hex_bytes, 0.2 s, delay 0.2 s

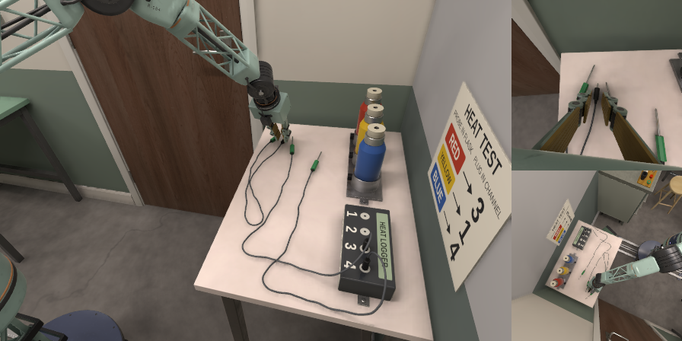R 56 684 1029, 21 89 41, 89 0 -46, 26. Camera 731, -5 64 77, 100 7 0

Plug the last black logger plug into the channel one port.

7F780083F8078047F8D9A
